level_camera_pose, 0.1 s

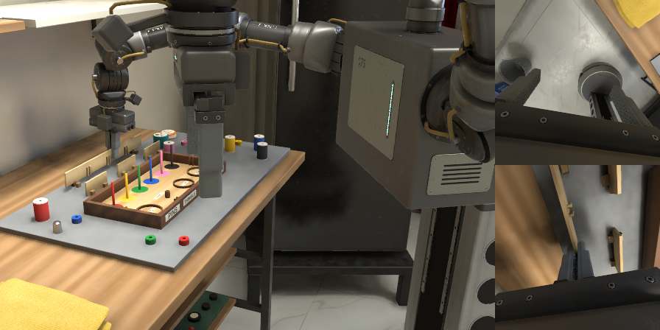R -350 499 1373, -5 100 2, 93 6 -36, 3. L -42 198 522, 0 100 0, -19 0 98, 110. Camera 549, 1 36 93, 100 -2 0
R413625593495600502593506464003 L490549381500600500481500598110

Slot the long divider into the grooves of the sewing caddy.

R413623593482598507591520464000 L490549381500600500480500598110
